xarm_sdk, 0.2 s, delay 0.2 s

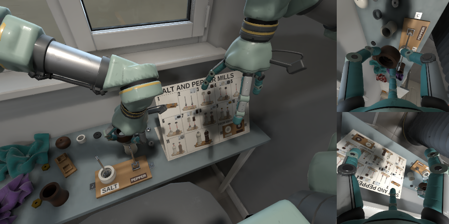R 336 -303 333, 0 0 -100, 0 100 0, 142, tips 0 -82 147, 71 41 147, -71 41 147. L 423 -16 202, 31 22 -92, -74 -55 -38, 53, tips 0 28 147, 33 -20 146, -32 -19 146. Base. Head -21 44. Camera 102 -32 586, 67 -26 -70, -36 -93 0
right.set_servo_cartesian([335.9, -303.3, 332.9, 179.8, -0.2, 180.0])
right.set_gripper_position(850)
right.move_thumb(0.0, -81.8, 146.7)
right.move_index(70.7, 40.8, 146.7)
right.move_middle(-70.7, 40.8, 146.7)
left.set_servo_cartesian([422.8, -15.9, 202.0, -157.5, -0.5, -53.8])
left.set_gripper_position(318)
left.move_thumb(0.0, 28.5, 146.6)
left.move_index(32.6, -19.7, 146.1)
left.move_middle(-32.1, -18.9, 146.1)
base.move(0.0, 0.0, 0.0)
head.move(-21.0, 44.1)

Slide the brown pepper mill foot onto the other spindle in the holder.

right.set_servo_cartesian([336.5, -303.3, 332.8, 179.8, -0.2, 180.0])
left.set_servo_cartesian([389.4, -21.7, 122.5, -157.7, 0.0, -56.5])
left.set_gripper_position(230)
left.move_thumb(0.0, 28.2, 146.5)
left.move_index(23.5, -17.9, 144.2)
left.move_middle(-23.1, -17.3, 144.5)
base.move(0.1, -0.1, 0.0)
